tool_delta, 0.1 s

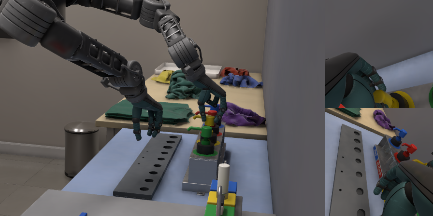R -34 417 1412, 0 100 0, 65 0 76, 41, tips 15 19 124, 24 74 125, 6 75 125, -10 40 66. L 163 375 1474, -5 100 5, -98 -4 -20, 20, tips 14 -28 124, 24 -62 125, 4 -64 125, -10 -43 56. Base. Camera 559, 1 23 97, 100 -4 0

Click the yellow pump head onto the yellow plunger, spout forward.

R500500500500500500501t500500500i500500500m500500500r500500500 L500500500499500481485t504465485i497515494m500519491r500500500 B500500500
